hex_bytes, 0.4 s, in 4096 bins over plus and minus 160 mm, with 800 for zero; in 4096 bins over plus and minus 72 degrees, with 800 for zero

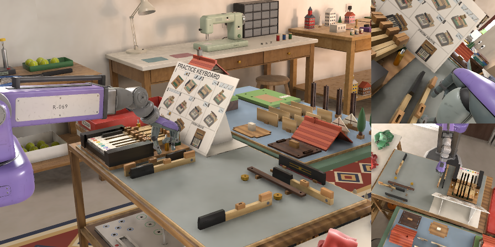R -87 629 1641, 0 100 0, 85 0 53, 19, tips 15 21 122, 15 74 123, 6 36 86, -9 31 78, -18 32 70. Base. Camera 714, -1 31 95, 100 4 0

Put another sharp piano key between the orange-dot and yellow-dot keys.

7FA7F8924800800800CA1800800800800800800800800800800800800800800800800800800
